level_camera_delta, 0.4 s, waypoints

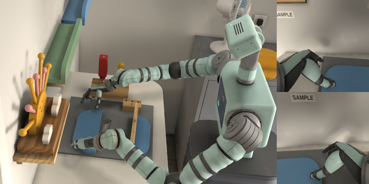R -114 1116 1462, -31 71 -63, -89 1 45, 45, tips 13 0 105, 13 79 106, 5 37 63. L -123 1118 1188, -27 71 65, 92 -1 39, 44, tips 12 1 104, 13 -75 107, 5 -36 62. Base. Camera 1174, 6 57 82, 99 -11 0

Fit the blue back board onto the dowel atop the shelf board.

R513491499500500501500t500500500i500501500m500500499 L512491499500500501501t500500500i500496498m500500499 B463500500
